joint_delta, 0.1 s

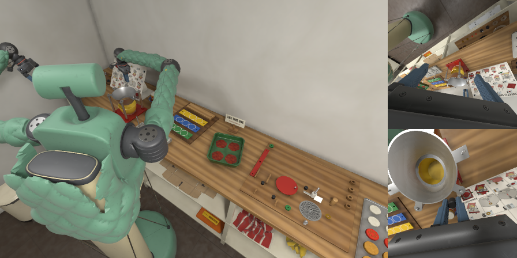R joints 97 -1 -99 65 -80 84 -77, 855 254 251, -1 0 -100, 61 79 0, 18. L joints 111 99 -89 111 117 -98 -55, 519 641 423, 12 -41 -90, 96 29 0, 110. Torso joints 761. Base. Camera -454 -516 1098, 70 13 -70, 17 -99 -1

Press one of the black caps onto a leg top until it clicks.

R492469499453495498485482 L500500500501500500502500 B500500500
